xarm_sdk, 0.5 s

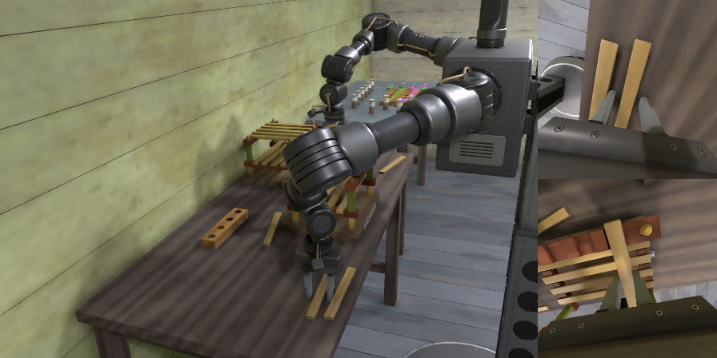R 505 -149 187, -1 0 -100, 7 -100 0, 21. L 351 390 14, 0 0 -100, 99 12 0, 41. Base. Camera -25 1315 715, 44 -82 -37, -89 -45 -6
right.set_servo_cartesian([504.9, -148.5, 187.0, -180.0, 0.4, 4.1])
right.set_gripper_position(162)
left.set_servo_cartesian([351.5, 390.1, 13.8, -179.9, 0.2, 97.0])
left.set_gripper_position(320)
base.move(0.0, 0.0, 0.0)

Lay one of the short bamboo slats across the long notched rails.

right.set_servo_cartesian([505.2, -147.2, 185.9, -180.3, 0.5, 4.2])
right.set_gripper_position(278)
left.set_servo_cartesian([351.5, 391.3, 13.9, -179.9, 0.3, 97.0])
left.set_gripper_position(11)
base.move(0.1, 0.0, 0.0)
